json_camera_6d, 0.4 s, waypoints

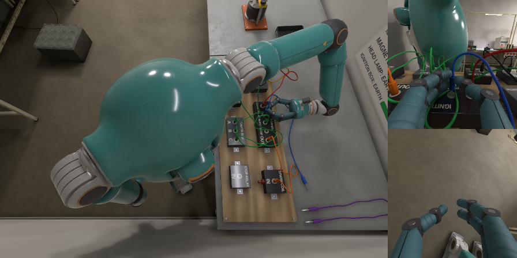R -376 317 1207, -30 -27 92, 42 -90 -13, 17, tips 0 -18 145, 12 16 146, -12 16 146. L 316 -81 779, -100 4 8, 0 -92 38, 4, tips 0 11 145, 12 -9 146, -12 -11 147. Base. Camera 1580, -5 -36 -93
{"right": {"position": [-0.376, 0.317, 1.207], "rotation": [-0.860, -0.343, -0.378, 0.416, -0.900, -0.130], "gripper": 0.017, "thumb": [0.000, -0.018, 0.145], "index": [0.012, 0.016, 0.146], "middle": [-0.012, 0.016, 0.146]}, "left": {"position": [0.316, -0.081, 0.779], "rotation": [-0.085, -0.382, -0.920, -0.004, -0.923, 0.384], "gripper": 0.004, "thumb": [0.000, 0.011, 0.145], "index": [0.012, -0.009, 0.146], "middle": [-0.012, -0.011, 0.147]}, "base": [0.000, 0.000, 0.000]}

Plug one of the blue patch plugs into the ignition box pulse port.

{"right": {"position": [-0.376, 0.317, 1.207], "rotation": [-0.860, -0.343, -0.378, 0.416, -0.900, -0.130], "gripper": 0.017, "thumb": [0.000, -0.017, 0.145], "index": [0.012, 0.016, 0.147], "middle": [-0.012, 0.016, 0.147]}, "left": {"position": [0.316, -0.080, 0.780], "rotation": [-0.086, -0.382, -0.920, -0.004, -0.924, 0.384], "gripper": 0.000, "thumb": [0.000, 0.004, 0.141], "index": [0.012, -0.004, 0.143], "middle": [-0.012, -0.005, 0.143]}, "base": [0.000, 0.000, 0.000]}
